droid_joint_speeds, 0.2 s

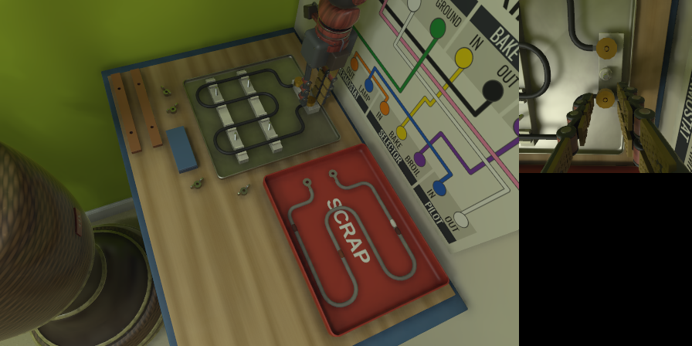R joints -9 45 21 58 0 56 91, 776 121 65, 0 0 -100, 99 15 0, 30. Torso joints 261. Camera 473 -305 651, 19 41 -89, 95 -30 7

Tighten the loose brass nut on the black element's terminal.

[0.00, 0.01, 0.00, 0.00, 0.00, 0.01, -1.16, 0.87, 0.000]
